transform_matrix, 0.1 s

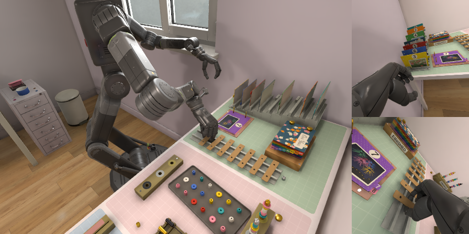R 301 -401 23, -12 -13 -98, 50 -86 5, 10, tips 15 28 124, 16 63 125, 7 44 72, -10 41 64, -21 40 58. L 491 -41 116, -6 -37 -93, -80 58 -18, 31, tips 15 -24 124, 21 -70 125, 4 -69 125, -12 -70 122, -28 -72 109. Base. Camera 1 -998 644, 21 77 -60, 95 -31 -7
right matrix: 0.855 0.504 -0.122 0.301 0.489 -0.862 -0.131 -0.401 -0.171 0.053 -0.984 0.023; gripper: 0.010; thumb: 0.015 0.028 0.124; index: 0.016 0.063 0.125; middle: 0.007 0.044 0.072; ring: -0.010 0.041 0.064; little: -0.021 0.040 0.058
left matrix: -0.600 -0.797 -0.065 0.491 -0.727 0.578 -0.371 -0.041 0.333 -0.176 -0.926 0.116; gripper: 0.031; thumb: 0.015 -0.024 0.124; index: 0.021 -0.070 0.125; middle: 0.004 -0.069 0.125; ring: -0.012 -0.070 0.122; little: -0.028 -0.072 0.109
base: 0.000 0.000 0.000

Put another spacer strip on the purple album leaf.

right matrix: 0.855 0.504 -0.122 0.301 0.489 -0.862 -0.131 -0.401 -0.171 0.052 -0.984 0.025; gripper: 0.007; thumb: 0.015 0.031 0.124; index: 0.016 0.061 0.125; middle: 0.007 0.044 0.073; little: -0.021 0.040 0.057
left middle: 0.004 -0.070 0.125
